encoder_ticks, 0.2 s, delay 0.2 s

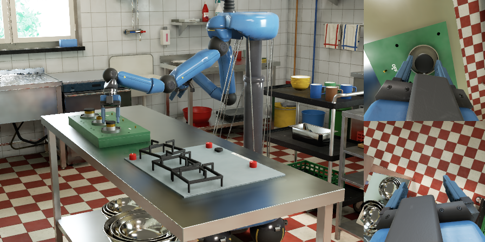R joints 26 -14 140 0 -91 0, 396 -368 35, 51 -25 -82, -43 -90 0, 94. L joints 36 55 54 -18 -99 58, 578 662 104, -5 34 -94, 99 14 0, 59. Torso joints 610. Base. Camera -47 2979 650, 12 -97 -23, -99 -12 -1
2341,1884,3643,2048,1009,2047,94,2458,2670,2668,1842,921,2703,59,610,0,0,2048

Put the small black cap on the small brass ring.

2340,1884,3644,2048,1008,2047,94,2470,2663,2734,1845,874,2658,49,610,0,0,2048
